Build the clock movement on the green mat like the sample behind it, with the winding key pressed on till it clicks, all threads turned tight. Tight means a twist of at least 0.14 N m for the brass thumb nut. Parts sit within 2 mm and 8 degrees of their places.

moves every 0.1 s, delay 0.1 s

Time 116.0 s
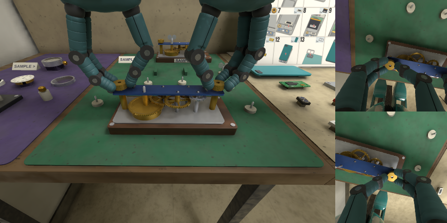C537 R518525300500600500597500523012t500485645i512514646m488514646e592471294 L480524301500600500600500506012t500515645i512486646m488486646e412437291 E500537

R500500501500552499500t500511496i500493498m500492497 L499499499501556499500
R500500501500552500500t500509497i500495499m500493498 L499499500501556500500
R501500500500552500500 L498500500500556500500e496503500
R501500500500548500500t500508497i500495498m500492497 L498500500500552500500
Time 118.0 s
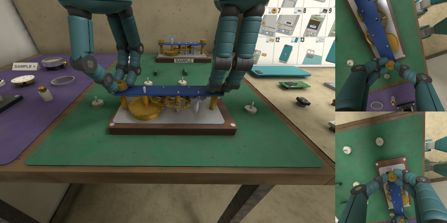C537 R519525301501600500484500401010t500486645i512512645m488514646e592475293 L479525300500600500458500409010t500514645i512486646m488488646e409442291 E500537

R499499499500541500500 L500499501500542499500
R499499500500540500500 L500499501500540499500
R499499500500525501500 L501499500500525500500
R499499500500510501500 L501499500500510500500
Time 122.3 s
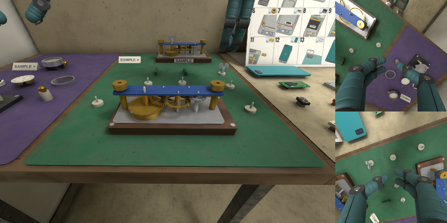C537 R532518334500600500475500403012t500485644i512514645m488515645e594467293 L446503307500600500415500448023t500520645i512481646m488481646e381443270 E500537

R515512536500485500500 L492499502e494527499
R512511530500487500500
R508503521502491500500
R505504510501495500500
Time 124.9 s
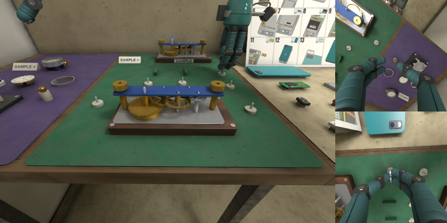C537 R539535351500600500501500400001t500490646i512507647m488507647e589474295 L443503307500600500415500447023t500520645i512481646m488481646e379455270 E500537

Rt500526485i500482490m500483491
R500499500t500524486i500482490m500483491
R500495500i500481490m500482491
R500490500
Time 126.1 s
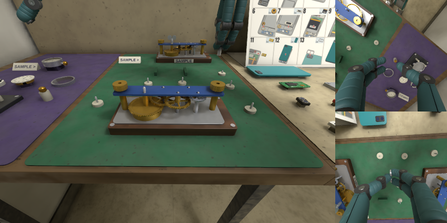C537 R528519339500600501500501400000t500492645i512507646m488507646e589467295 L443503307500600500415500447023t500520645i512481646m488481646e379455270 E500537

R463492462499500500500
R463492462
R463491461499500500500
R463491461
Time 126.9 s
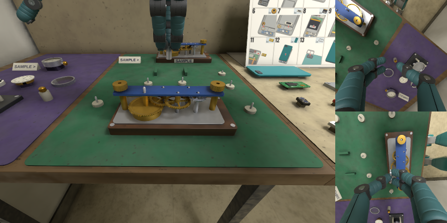C537 R497512306500600501500501400000t500492645i512507646m488507646e572466300 L443502307500600500415500447023t500520645i512481646m488481646e379455270 E500537

R480514478
R491519490
R497516498
R499508500
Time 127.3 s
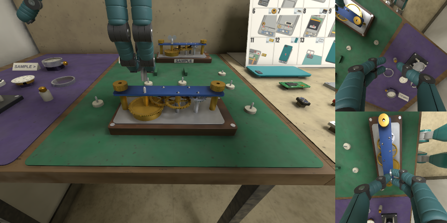C537 R489518297500600500500500400000t500492645i512507646m488507646e564469301 L443503307500600500415500447023t500520645i512481646m488481646e379455270 E500537

R500502500
hold
hold
R500500500500500499500
hold
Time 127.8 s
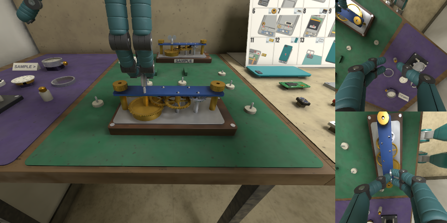C537 R489519298500600500500500400000t500492645i512507646m488507646e564470301 L443502307500600500415500447023t500520645i512481646m488481646e379455270 E500537

hold
hold
R500502501
R499504501
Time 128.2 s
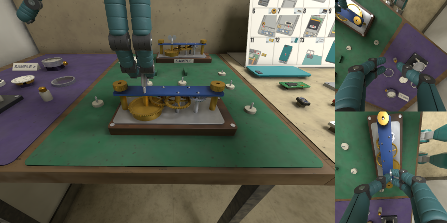C537 R489519298500600500500500400000t500492645i512507646m488507646e563470301 L443502307500600500415500447023t500520645i512481646m488481646e379455270 E500537

R499504500
R500503500
hold
hold
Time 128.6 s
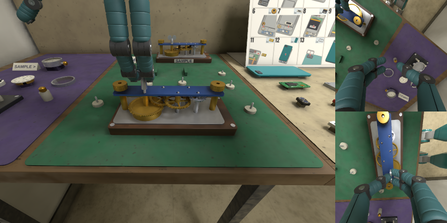C537 R489521298500600500500500400000t500492645i512507646m488507646e563470301 L443502307500600500415500447023t500520645i512481646m488481646e379455270 E500537

hold
R500504500t500525484i500478487m500480489
R500507499t500526484
R500507499m500479489
R500506500i500478487
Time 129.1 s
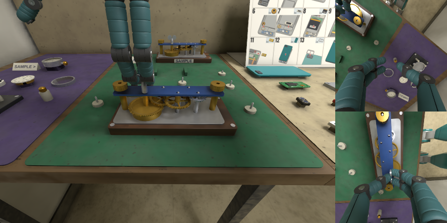C537 R489522298500600500500500400000t500493644i512506646m488507646e563471301 L443502307500600500415500447023t500520645i512481646m488481646e379455270 E500537

R501506500
hold
hold
R501503500
R501501500
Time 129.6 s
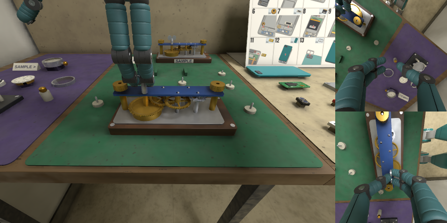C537 R489522298500600501500501400000t500493644i512507646m488507646e564472301 L443503307500600500415500447023t500520645i512481646m488481646e379455270 E500537

R500500500
R500499500
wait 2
Rt500513494i500488495m500489495
Rt500499500i500499500m500499500
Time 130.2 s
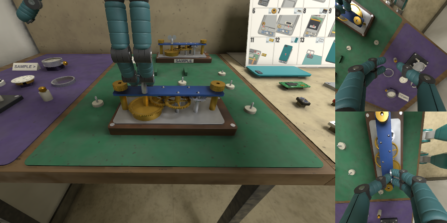C537 R489522297500600500500500400000t500493644i512507646m488507646e563471301 L443502307500600500415500447023t500520645i512481646m488481646e379455270 E500537

Rt500499500i500501500m500501500
Rt500498500i500503500m500503500
Rt500497499i500503499m500503499
Rt500494500i500506500m500506500
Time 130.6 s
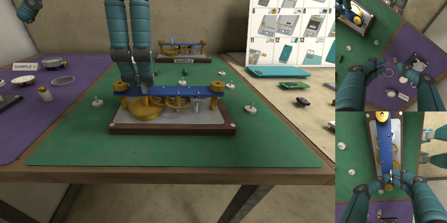C537 R489522297500600500500500400002t500490645i512509647m488509646e563471301 L443502307500600500415500447023t500520645i512481646m488481646e379455270 E500537

Rt500492500i500506500m500506500
Rt500495501
hold
hold
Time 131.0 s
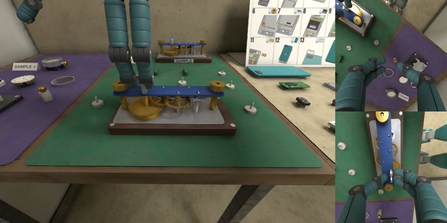C537 R489522297500600500500500400015t500483645i512515646m488515646e563471301 L443502307500600500415500447023t500520645i512481646m488481646e379455270 E500537

R500495500
R500486500
R506475501
R516466503e516473500
R530468507e530468497
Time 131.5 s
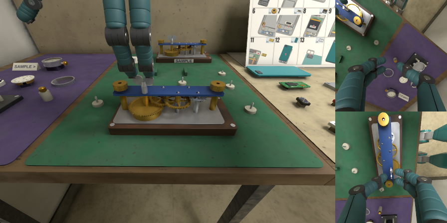C537 R490516298500600500500500400015t500483645i512516646m488516646e564468301 L443502307500600500415500447023t500520645i512481646m488481646e379455270 E500537

R543477510e542478493
R551486512
R554488512499500501500
R552488512
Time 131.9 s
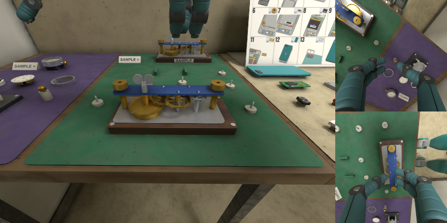C537 R507505302500600500499500400015t500483645i512516646m488516646e581458299 L443502307500600500415500447023t500520645i512481646m488481646e379455270 E500537

R548490511
R538492509
R526495506
R514497503
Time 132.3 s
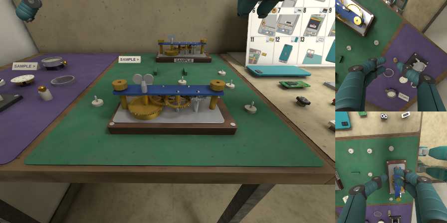C537 R525501306499600500499500400015t500483645i512516646m488516646e599456291 L443502307500600500415500447023t500520645i512481646m488481646e378455270 E500537

hold
hold
hold
hold
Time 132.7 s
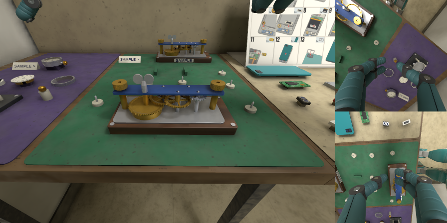C537 R531500308500600500500500400015t500483645i512516646m488516646e602456289 L443502307500600500415500447023t500520645i512481646m488481646e379455270 E500537

hold
hold
hold
hold
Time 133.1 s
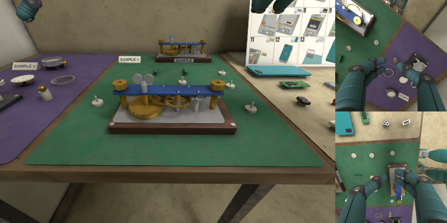C537 R531500308500600500499500400015t500483645i512516646m488516646e602456289 L443502307500600500415500447023t500520645i512481646m488481646e379455270 E500537

hold
hold
hold
hold
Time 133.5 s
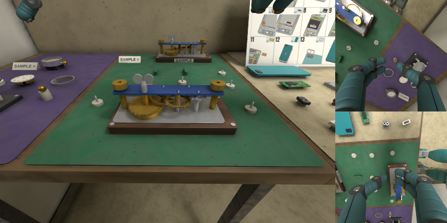C537 R531500308500600500499500400015t500483645i512516646m488516646e602456289 L443502307500600500415500447023t500520645i512481646m488481646e379455270 E500537

done
